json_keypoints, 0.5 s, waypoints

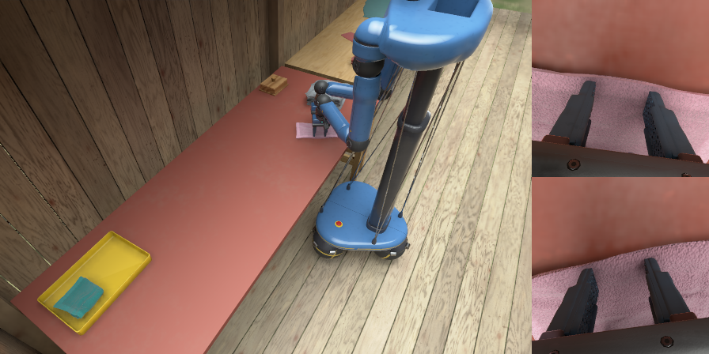R 370 -49 827, -5 8 -100, -86 -52 1, 48. L 323 32 827, 5 -8 -100, 86 51 0, 50. Base. Camera -253 1422 2055, 39 -57 -73, -84 -54 -3
{"right": {"points": [376.3, -58.6, 946.0, 399.2, -31.7, 826.3, 340.8, -67.0, 826.7]}, "left": {"points": [316.7, 41.2, 946.3, 352.6, 49.4, 826.9, 292.5, 14.1, 826.7]}, "base": [0.0, 0.0, 0.000]}

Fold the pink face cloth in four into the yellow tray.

{"right": {"points": [376.1, -58.0, 936.2, 400.3, -30.4, 816.5, 339.4, -67.2, 816.9]}, "left": {"points": [316.9, 41.1, 940.5, 352.8, 49.4, 821.1, 292.7, 14.1, 820.9]}, "base": [0.0, 0.1, 0.000]}
